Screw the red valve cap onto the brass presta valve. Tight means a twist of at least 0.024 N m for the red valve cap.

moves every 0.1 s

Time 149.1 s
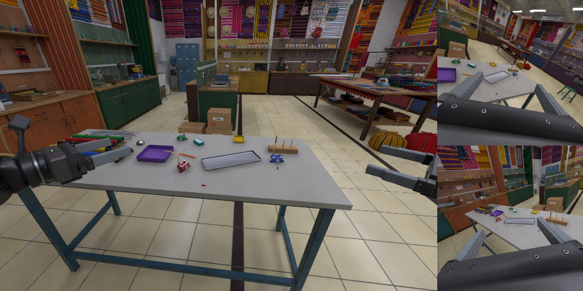C527 R592553339436507577577494564110e655589243 L439549347565507576576487436110e353584272

hold
B500500496
B500500486
B500500473
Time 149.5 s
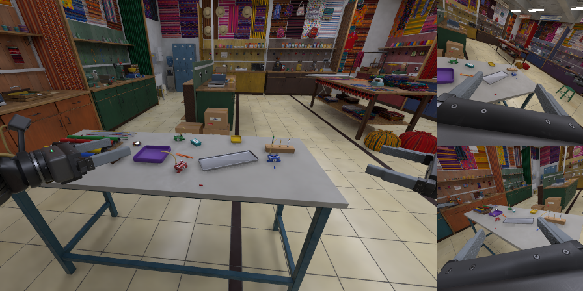C527 R592553339436507577577494564110e655589245 L439549347565507576576487436110e352584270

R502500499 L502500500 B500500459
B500500448
B500500439
R501500499 L501499500 B500500432
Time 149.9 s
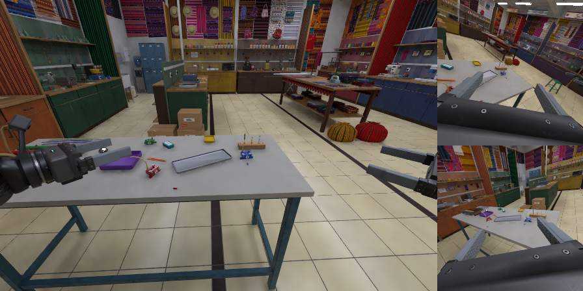C527 R592553339436507577576494564110e654589247 L439549347565507576576487436110e351584268

B500500426
L501500500 B500500425
B500500426
L500500500 B500500429
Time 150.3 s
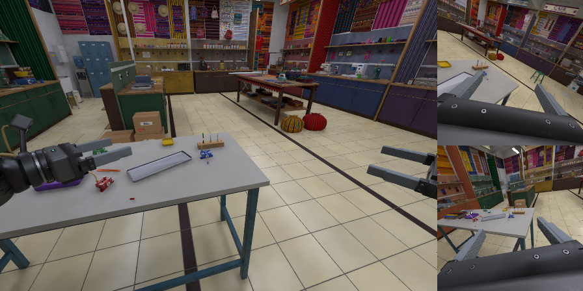C527 R592553339436507577576494564110e654589247 L439549347565507576576487436110e351584269

B500500436
B500500445
B500500454
L499500499 B500500466
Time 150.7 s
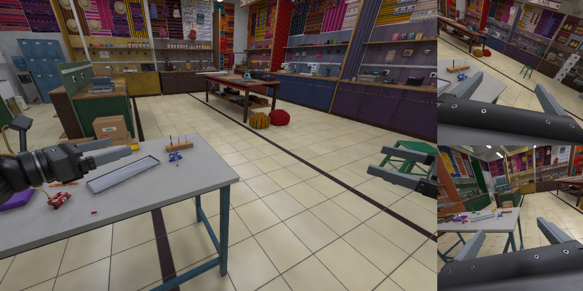C527 R592553339436507577577494564110e655589245 L439549347565507576576487436110e352584271

R499500501 L498500499 B500500480
R498500501
L497500500
hold
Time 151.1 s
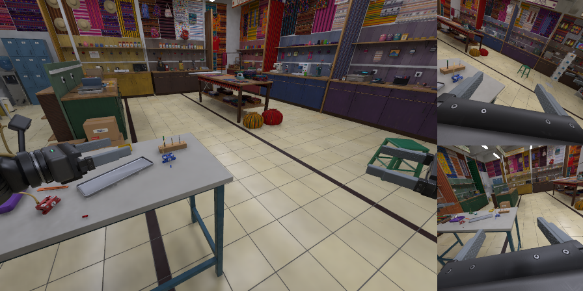C527 R592553339436507577577494564110e655589243 L439549347565507576576487436110e353584272

hold
R500500500
hold
hold
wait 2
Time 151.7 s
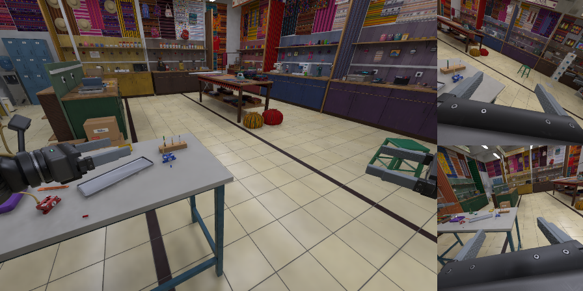C527 R592553339436507577577494564110e655589243 L439549347565507576576487436110e353584272

L489508501499502503460
L476518503497504507460
L461527504495507511460
L452531505494509513460
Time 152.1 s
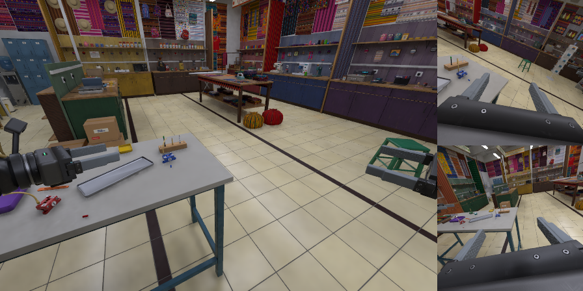C527 R592553339436507577576494564110e655589243 L430555348568515572574491433077e349583264

L446535506493510514460
L446536506493510515463
L447537506493511515500
L448538506494511514500
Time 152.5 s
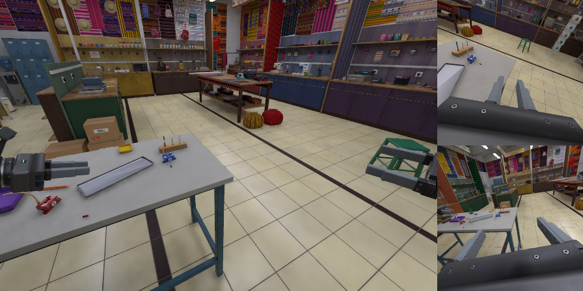C527 R592553339436507577577494564110e655589243 L409569350572536559564498423026e345576257

L449540506494512514500
L451543506493512514500e504478520
L455545506493512513500e506475526
L459546505494512513500e509473529
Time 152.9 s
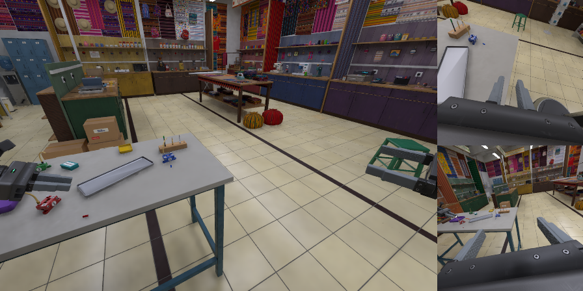C527 R592553339436507577577494564110e655589243 L389586352573552544550501414026e346568263

L467544504494511512500e512476533
L474540504495510511500e513474531
L479538504495509510500e516475532
L482536504495508509500e518478534
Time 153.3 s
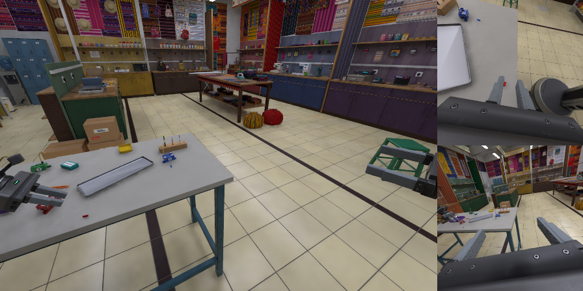C527 R592553339436507577577494564110e655589243 L378602354571564529537501407026e351559276

L486534503496507508500e520485532
L492523502497505506500e514491522
hold
hold
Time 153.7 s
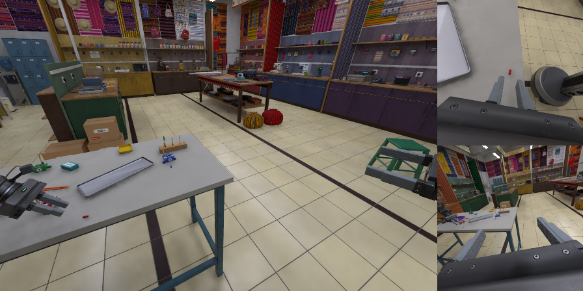C527 R592553339436507577577494564110e655590243 L374612354568571521530500405026e356555284

hold
hold
hold
hold
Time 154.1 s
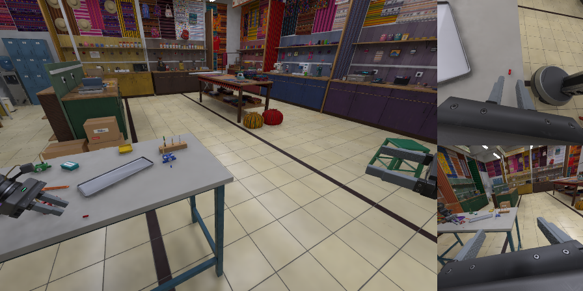C527 R592553339436507577577494564110e655589243 L374612354567571521530500405026e356555285

L500500500
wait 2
L506504502
L513508505e495505493
L521514506e493507490
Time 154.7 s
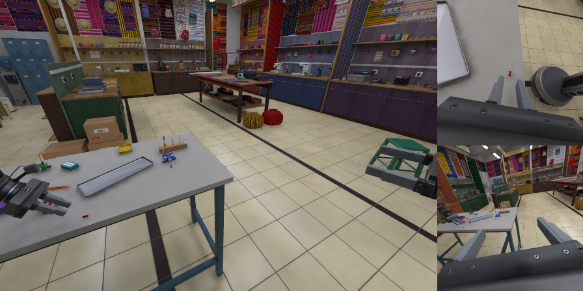C527 R592553339436507577577494564110e655589243 L376613356567571521530500405026e356555284

L524517507e494507492
L521518506501500499500e496508494
L514518504
L507514502
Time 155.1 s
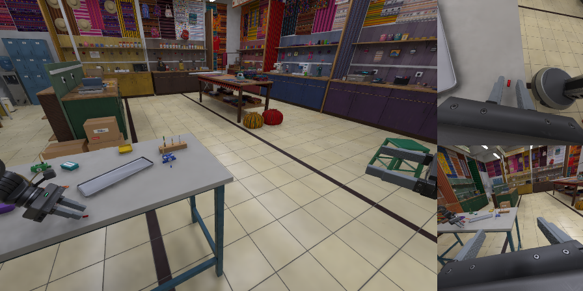C527 R592553339436507577577494564110e655589243 L384620358568571521530500405026e354559282

L503511501
L501506500
L501502500
hold
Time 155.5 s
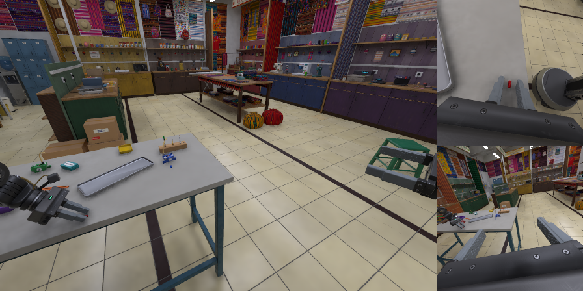C527 R592553339436507577577494564110e655589243 L385623358568570522530500405026e354560282

hold
hold
hold
L500501500500500500474
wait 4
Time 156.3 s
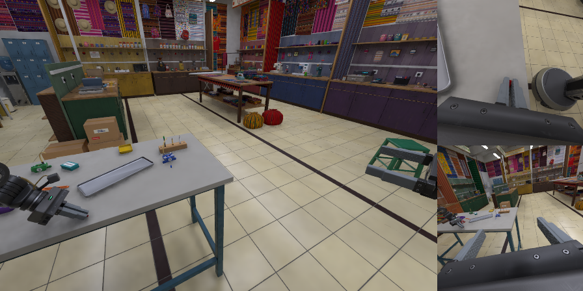C527 R592553339436507577577494564110e655589243 L385623358568570521530500405006e354560282

hold
hold
hold
L500491500
L500479500
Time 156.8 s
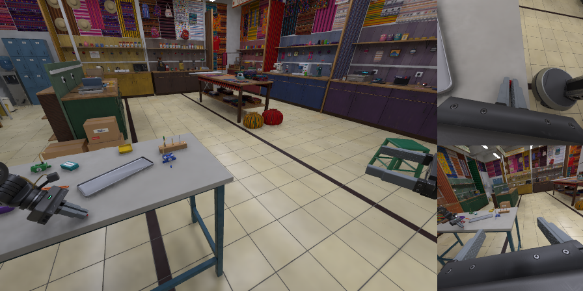C527 R592553339436507577577494564110e655589243 L385621358568570522530500405006e354560281

L500465500
L501458500
L501455500e502472499
L501454500500501499500e502467498
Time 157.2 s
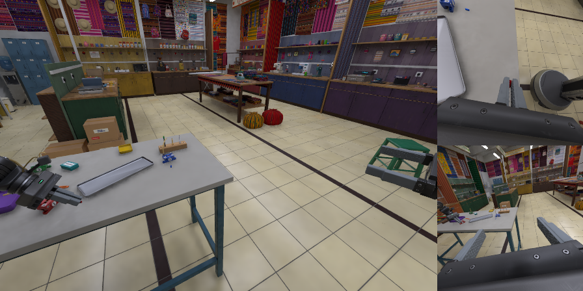C527 R592553339436507577577494564110e655589243 L385604358568570522530500405006e354552281

L500453500e504465498
L500457499e506467499
L500473499
L500489500
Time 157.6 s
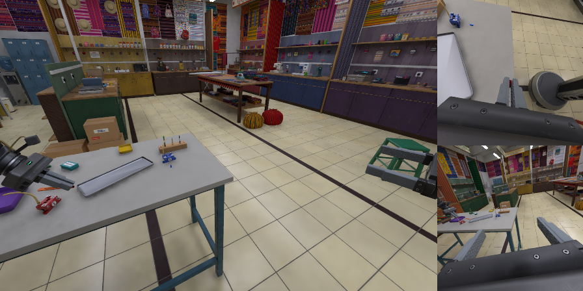C527 R592553339436507577577494564110e655589243 L385590358568570522530500405006e356540280

hold
hold
hold
B502500500
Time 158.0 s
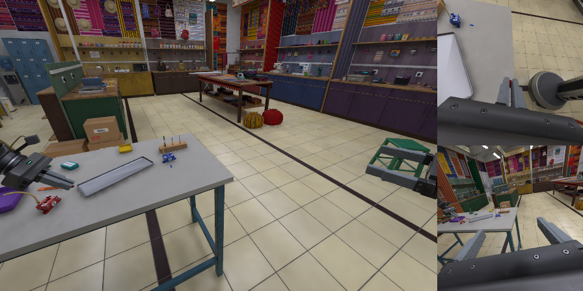C527 R592553339436507577577494564110e655589243 L385590358568570521530500404006e356539280

B509500498
B519500496
B529500495
B538500493
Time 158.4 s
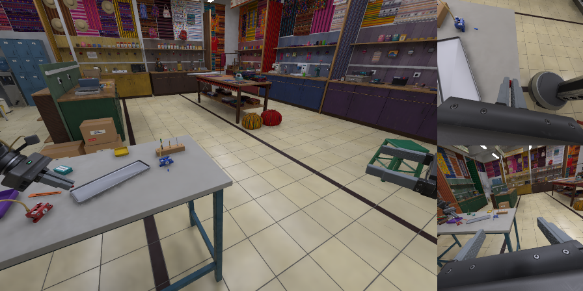C527 R592553339436507577577494564110e655589242 L385590358568570522530500405006e356539278

B545500491
B553499490
B558499489
B564499489
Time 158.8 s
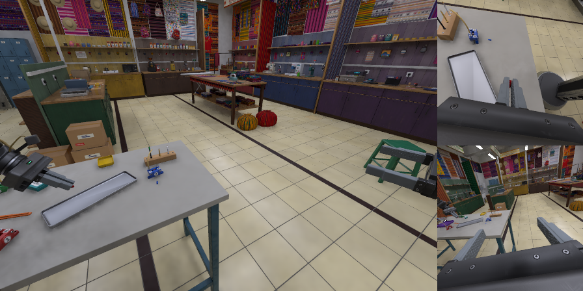C527 R592553339436507577577494564110e655589241 L385590358568570522530500405006e356539276

B567499490
B568499489
B568499488
B567499489
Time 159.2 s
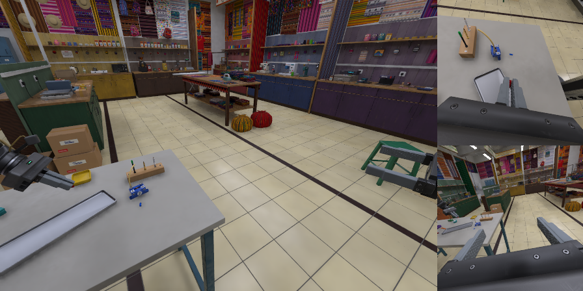C527 R592553339436507577577494564110e655589240 L385590358568570521530500404006e356539276

B564499489
B559500490
B554500491
B547500491
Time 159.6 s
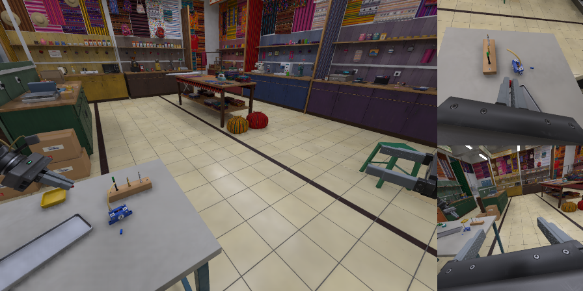C527 R592553339436507577576494564110e655589241 L385590358568570521530500405006e356539276

B539500491
B529500494
B520500496
B510500498
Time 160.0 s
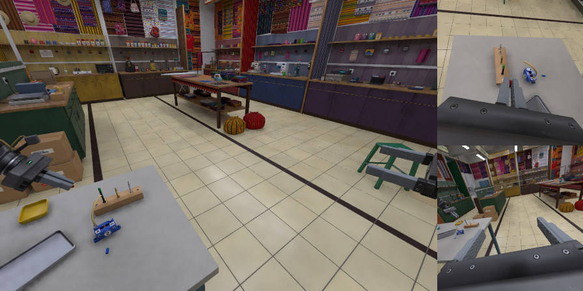C527 R592553339436507577576494564110e655589242 L385590358568570521530500404006e356539279

hold
hold
hold
hold
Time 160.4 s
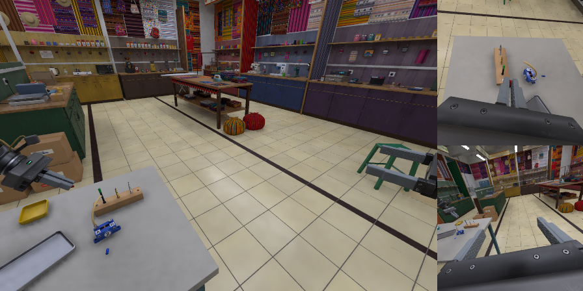C527 R592553339436507577577494564110e655589243 L385590358568570522530500405006e356539280

hold
hold
hold
L502496500498496505500
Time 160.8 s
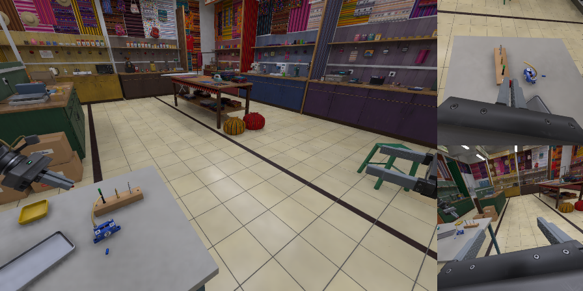C527 R592553339436507577577494564110e655589243 L385590358568570522530500405006e356539280

L505493502496492510500
L509490503494487516500
L512490504493484520500e506478498
L515490505494481522500e511473504
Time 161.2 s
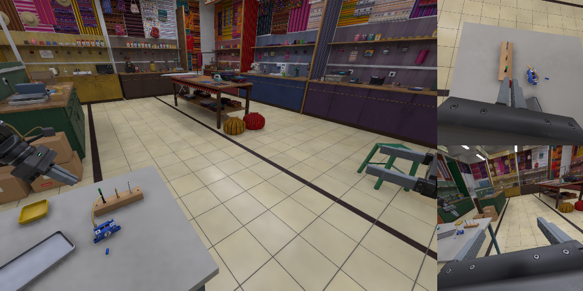C527 R592553339436507577577494564110e655589243 L389587359546585526547501412006e357534279

L516491506495480522500e516471508
L516493506496480522500e521470513
L516496506497480522500e529467519
L517498506498479522500e536466523
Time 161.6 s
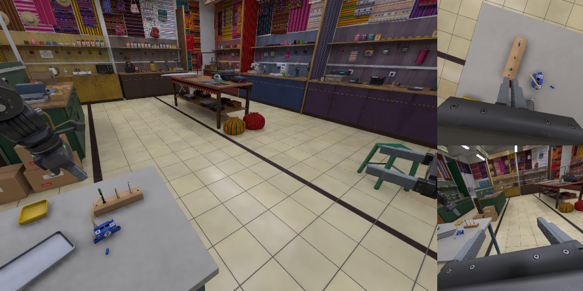C527 R592553339436507577577494564110e655589243 L395585362510595529568515428006e365522283

L518500506499479521500e544466526
L517501506501479521500e550468528
L516503506502480521500e558471530
L516506506503480522500e566475531
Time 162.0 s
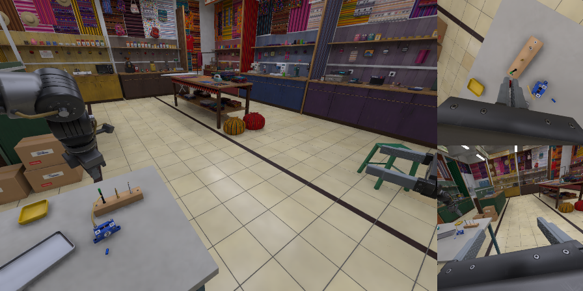C527 R592553339436507577577494564110e655589243 L401585364478593528578534447006e384510294

L515508505504480522500e572482531
L514510505505480522500e575492532
L512512504506481521500e576501530
L509511503506485518500e568505523
